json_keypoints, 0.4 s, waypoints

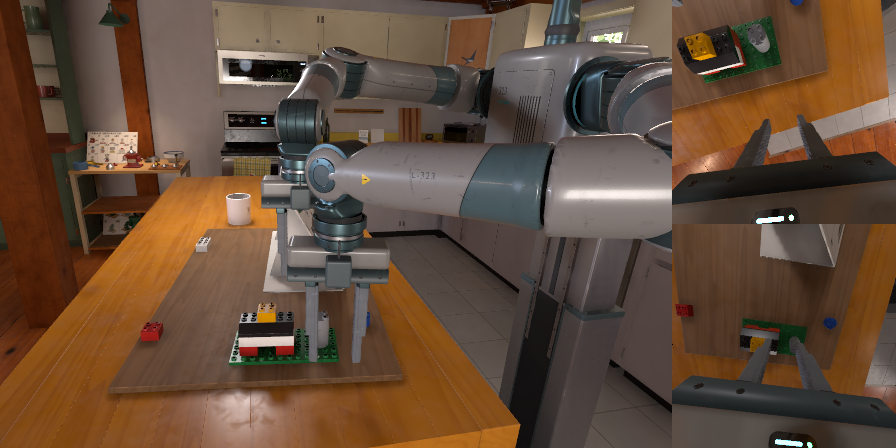R 625 152 1121, 0 1 -100, -99 12 0, 46. L 599 344 1078, 1 0 -100, -98 19 0, 49. Base. Camera 702 809 1430, -20 -93 -32, -98 20 3
{"right": {"points": [625.3, 151.4, 1240.8, 658.3, 148.1, 1120.9, 592.7, 155.9, 1120.8]}, "left": {"points": [598.6, 343.7, 1198.1, 565.3, 350.6, 1077.9, 633.0, 337.2, 1078.2]}, "base": [0.0, 0.0, 0.000]}

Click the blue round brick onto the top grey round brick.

{"right": {"points": [699.6, 71.6, 1297.5, 731.8, 68.1, 1177.3, 666.2, 75.8, 1177.7]}, "left": {"points": [545.4, 232.4, 1193.5, 513.9, 246.8, 1073.6, 576.5, 217.7, 1073.5]}, "base": [-0.1, -0.2, 0.000]}
